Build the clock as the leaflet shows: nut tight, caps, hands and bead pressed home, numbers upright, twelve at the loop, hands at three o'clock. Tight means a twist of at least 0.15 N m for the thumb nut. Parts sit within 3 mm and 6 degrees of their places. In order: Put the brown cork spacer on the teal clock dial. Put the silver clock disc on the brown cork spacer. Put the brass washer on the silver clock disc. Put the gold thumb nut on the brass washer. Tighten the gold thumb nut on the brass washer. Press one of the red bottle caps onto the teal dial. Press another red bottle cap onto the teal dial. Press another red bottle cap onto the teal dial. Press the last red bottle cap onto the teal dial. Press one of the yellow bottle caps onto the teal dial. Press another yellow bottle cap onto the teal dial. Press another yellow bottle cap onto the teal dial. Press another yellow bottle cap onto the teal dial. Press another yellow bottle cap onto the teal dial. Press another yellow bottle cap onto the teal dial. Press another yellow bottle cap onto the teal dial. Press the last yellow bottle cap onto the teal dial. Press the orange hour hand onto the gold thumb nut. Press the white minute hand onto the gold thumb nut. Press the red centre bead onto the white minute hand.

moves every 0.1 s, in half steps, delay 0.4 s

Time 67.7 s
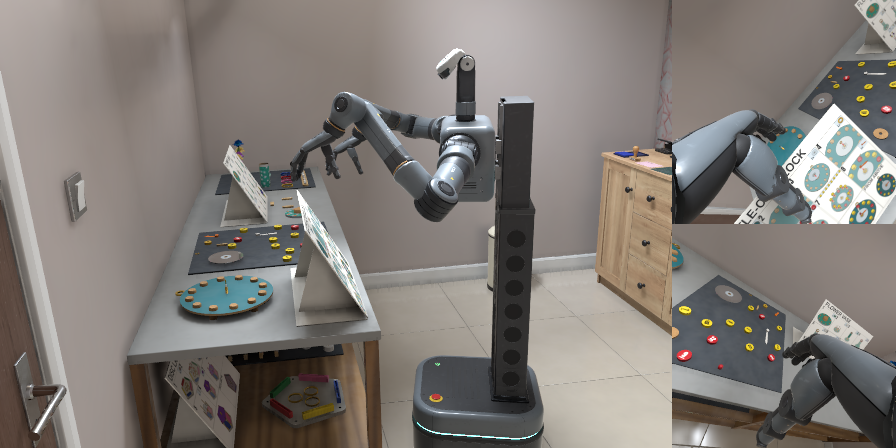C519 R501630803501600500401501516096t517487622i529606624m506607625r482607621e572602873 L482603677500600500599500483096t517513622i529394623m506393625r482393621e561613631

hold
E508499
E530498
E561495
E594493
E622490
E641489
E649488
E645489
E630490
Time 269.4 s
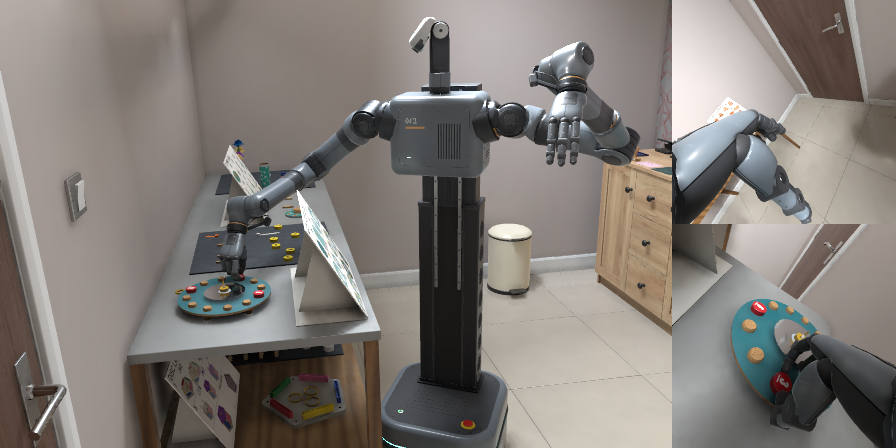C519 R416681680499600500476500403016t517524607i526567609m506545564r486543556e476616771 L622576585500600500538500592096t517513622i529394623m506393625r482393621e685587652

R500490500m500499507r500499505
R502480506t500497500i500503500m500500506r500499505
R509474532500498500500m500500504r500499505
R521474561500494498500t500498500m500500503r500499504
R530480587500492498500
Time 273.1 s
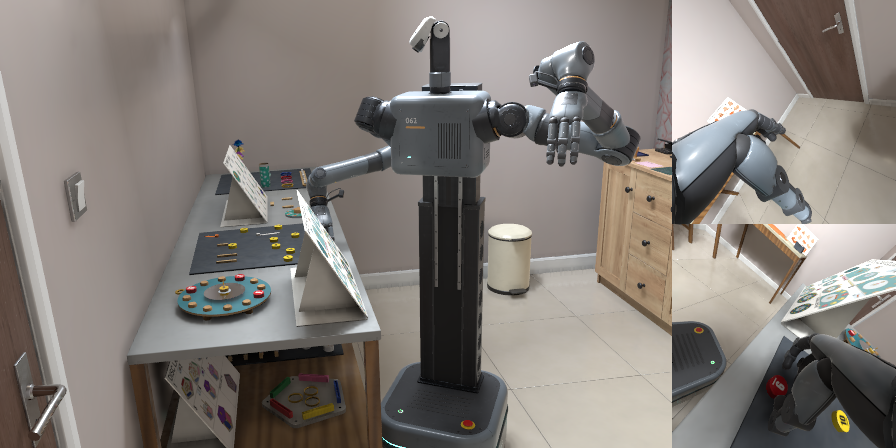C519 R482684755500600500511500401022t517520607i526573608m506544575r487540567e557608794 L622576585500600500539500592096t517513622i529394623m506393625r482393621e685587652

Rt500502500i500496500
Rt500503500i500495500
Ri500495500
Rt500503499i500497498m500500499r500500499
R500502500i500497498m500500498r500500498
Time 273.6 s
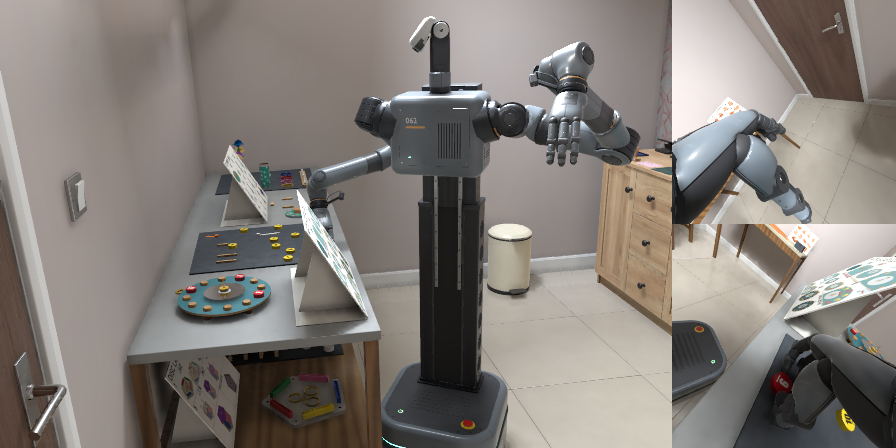C519 R482685755500600500511500401014t517524607i526566609m506544575r487540567e557608794 L622576585500600500539500592096t517513622i529394623m506393625r482393621e685587652

Rm500500497
R500498500r500500498
R494490498
R468476491t501505498i499493498m500500498r500501498
R437466485500502500500
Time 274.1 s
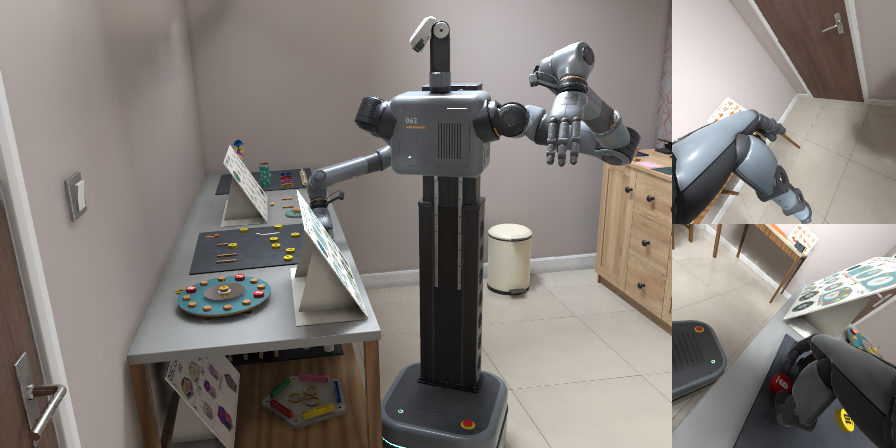C519 R482685755500600500511500401013t517525608i526565609m506544574r487540566e557608794 L622576585500600500539500592096t517513622i529394623m506393625r482393621e685587652

R411470474500504500500t501507498i499492497m500500498e426534509
R395478469500504500500t501508497i499491496r500500499
R388484461500504500500
R388486457500506502500t502510496i499490495m500500499r500500498
R392484451498506502500
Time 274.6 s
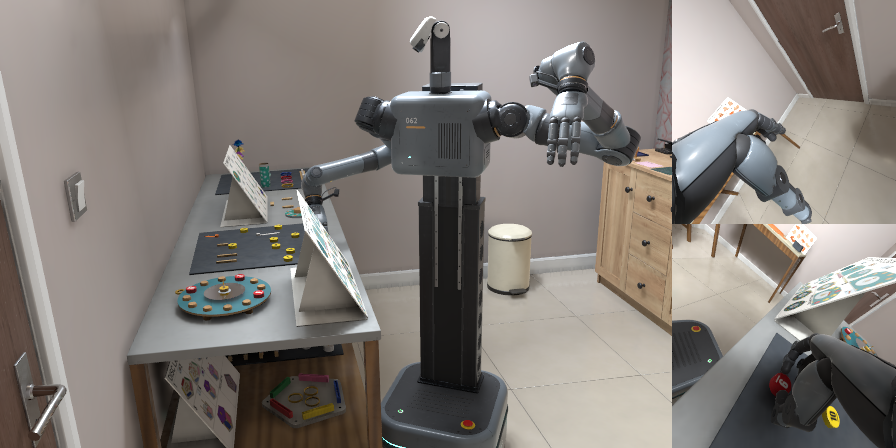C519 R476681754500600500511500401013t517526608i526565610m506544571r487541563e552609796 L622576585500600500539500592096t517513622i529394623m506393625r482393621e685587652

R398484446498504502500t502511496i499488494m500500498
R399486440500506502500
R403486436500506502500
R407486428500506502500t502513495i499487493m500500499r500500499
R412486422500506502500
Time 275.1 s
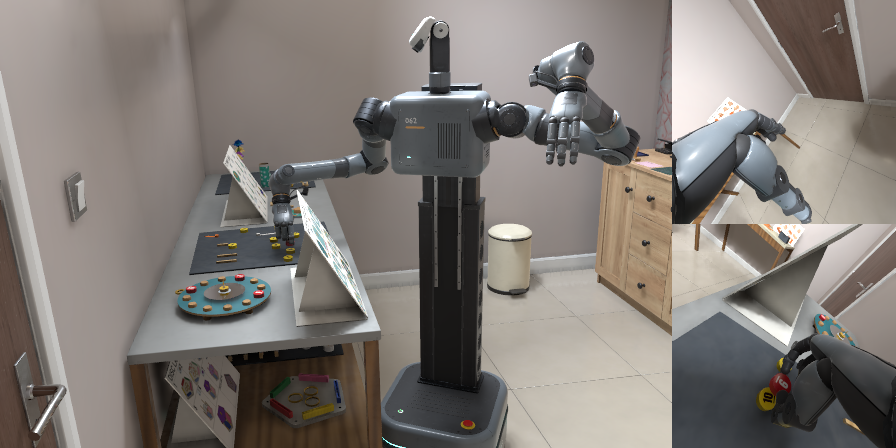C519 R444675741501600499506499400012t517526608i526565610m506544569r487541561e519620793 L622576585500600500539500592096t517513622i529394623m506393625r482393621e685587652

R420486415500506502500t503514494i499486492m500500499
R426486409500506502500
R436488403500506502500t503515494i499485492m500500499r500501499
R441488397500506502500
R451488392500506502500t503517493i499484491m500500499r500501499
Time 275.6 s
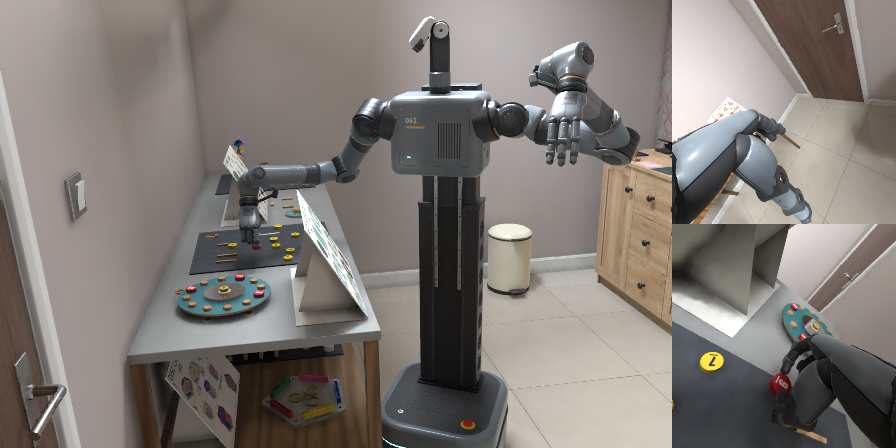C519 R421672725500600499501499400012t517526608i526565610m506544567r487541560e498623784 L622576585500600500539500592096t517513622i529394623m506393625r482393621e685587652

R461490392500506502500
R471492389498506502500t503518492i498483490m500501499r500500499
R477492393498506502500
R486494405t504519492i499482490m500501499r500500499
R493494422500502502500
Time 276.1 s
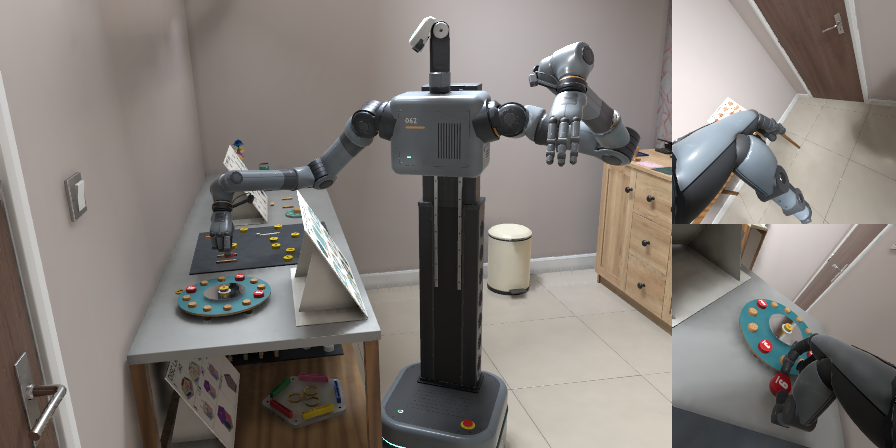C519 R403668695500600500495500400012t517526608i526565609m506544566r487542559e476622761 L622576585500600500538500592096t517513622i529394623m506393625r482393621e685587652

R498496448500502502500t504520491i498481489m500500499r500501499
R501498470
R501500488
hold
R500500500
